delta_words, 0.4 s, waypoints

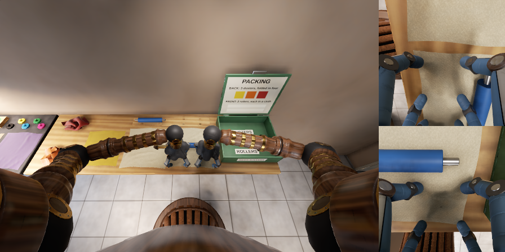R 102 848 332, 0 100 0, 70 0 -71, 100, tips 0 -60 179, 60 0 179, 0 60 179, -59 0 179. L -68 848 334, 0 100 0, -70 0 71, 98, tips 0 59 179, 59 0 179, 0 -59 179, -59 0 179. Base. Head 0 56. Camera 872, 0 83 56, 100 0 0

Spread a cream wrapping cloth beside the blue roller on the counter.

R left 1 down 8 away 1 tipaway 0 open 1t500500500i500500500m500500500r500500500 L down 7 open 1t500499500i500500500m500500500r501500500 B500500500
